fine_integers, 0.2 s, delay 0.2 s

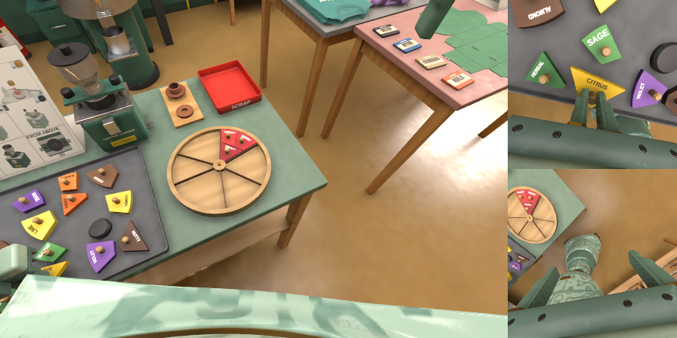R 361 -197 1285, 0 0 -100, 0 -100 0, 110. L 152 459 859, 2 -2 -100, 54 -84 2, 13. Base. Camera 122 5 1396, 53 4 -85, 8 -100 0
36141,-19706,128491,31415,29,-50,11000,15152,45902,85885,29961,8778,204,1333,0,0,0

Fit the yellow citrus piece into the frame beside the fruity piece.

36134,-19712,128507,31418,30,-50,11000,19435,43422,88963,29774,9374,97,0,11,-19,0
